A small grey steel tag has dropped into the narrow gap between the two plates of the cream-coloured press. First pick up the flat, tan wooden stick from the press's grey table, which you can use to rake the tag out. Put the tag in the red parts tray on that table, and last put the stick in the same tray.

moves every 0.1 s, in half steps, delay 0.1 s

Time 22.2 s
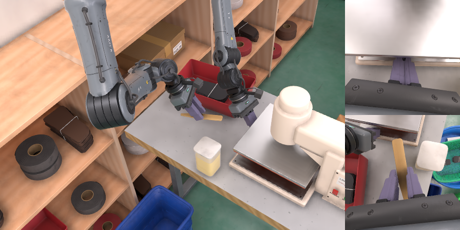C547 R497742468548587486472500404021e445655403 L546775477541581458427500431004e521665562

L466440542505498506500
L468438545505496506500
L475434547507494505500
L482438542507492505500
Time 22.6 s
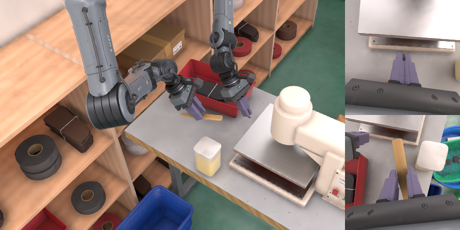C547 R497742468548587487472500404021e445655403 L539762486538584461429500430004e528661579

L489450533504492504500
L494466523502494502500
L497484512500496502500
hold
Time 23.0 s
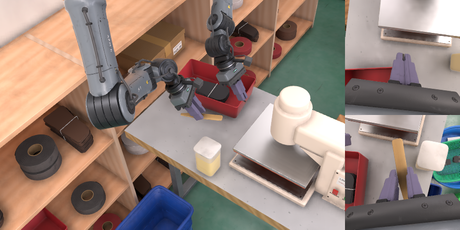C547 R497742468548587487472500404021e445655403 L536751494538586466432500426004e530658589

L500500500
hold
L500500502
L494500519500496498500
L486500540500492498500
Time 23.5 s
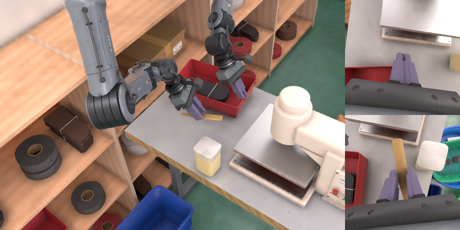C547 R497742468548587486472500404021e445655403 L536750494537587466433500426004e530658590

L480502560498488498500
L477506575498484496500
L478518579497482494500
L481534570498484496500
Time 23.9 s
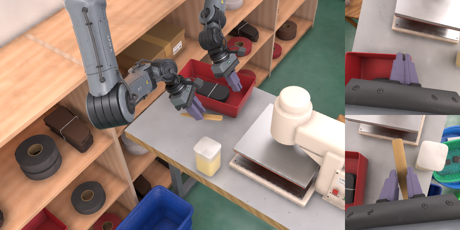C547 R497742468548587487472500404021e445655403 L532751507542585469440500420004e530656597

L493558549498488496500
L504578524
L510584503500498500500
L514582495
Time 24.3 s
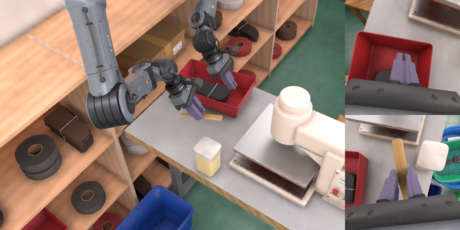C547 R497742468548587486472500404021e445655403 L531763518547584471447500415004e526659597

L513572493
L507558493500500500500
L504540498
L502526500
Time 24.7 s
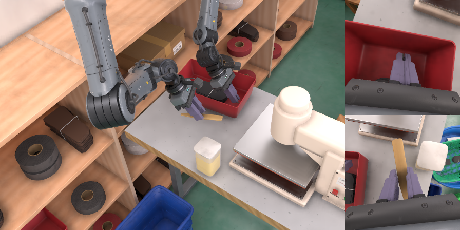C547 R497742468548587486472500404021e445655403 L533779516547584472448500415004e520665589

hold
L498502500
L500500500
hold
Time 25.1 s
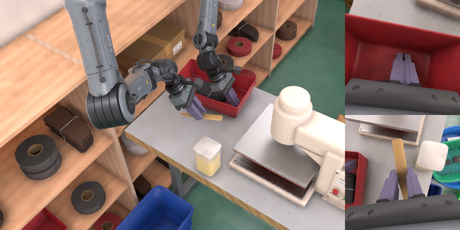C547 R497742468548587486472500404021e445655403 L533783516547584472448500415004e518666586

L500500500500500500516
hold
hold
hold
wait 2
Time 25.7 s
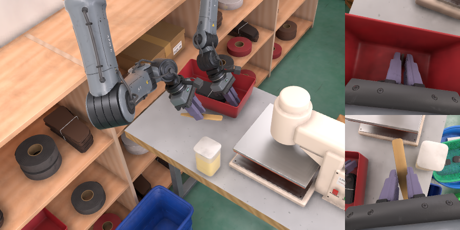C547 R497742468548587486472500404021e445655403 L533783516547584472448500415020e518666586

L500496500
L498478502
L494458503
L490436505
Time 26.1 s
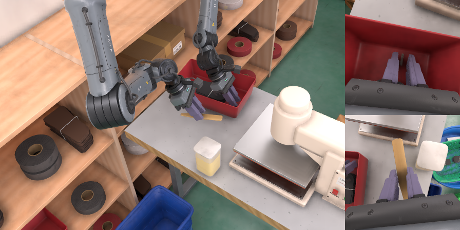C547 R497742468548587486472500404021e445655403 L533779517547584472448500415020e520664590

R500500504 L491420507500500500503
R506502521500496500500 L495412511500502500500
R510506543500490502500 L501412512500506500508
R515508567500486502500 L516414517500510500500
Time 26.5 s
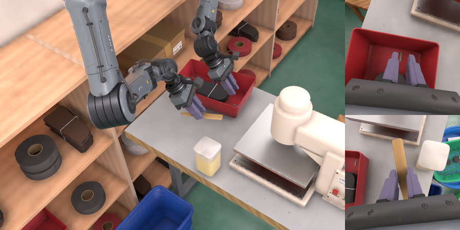C547 R497742470548586487474500404021e446656404 L531764518546584471447500415020e525659598

R518510583500484504500 L532420519500516502516
R521512592500482504500 L551430525502524502500
R521512592500480504500 L561438526502528502510
R519512593500480504500 L565444528502530502500
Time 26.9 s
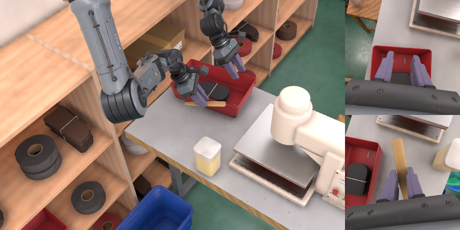C547 R503745489548588494487500401021e453664417 L539745523541585466435501424044e534642614

R519510591500480504500 L565448528502530504509
R519510593500480504500 L565450528502530504500
R519512593500480502500e505526568 L561454526502528502504
R519516591502480502500e503524570 L546464522502522502500
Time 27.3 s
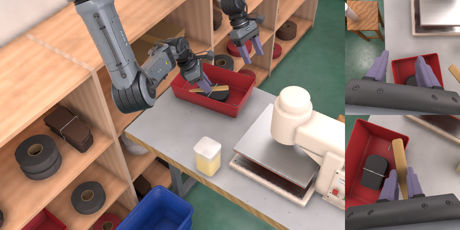C547 R507747510546589501503499400021e456670431 L554733529531586459420501441060e538628623

R519522587502482504500 L532476515502514502500
R520538576500484504500 L519488506500508502500
R516558563500486504500
R510574535 L498500500
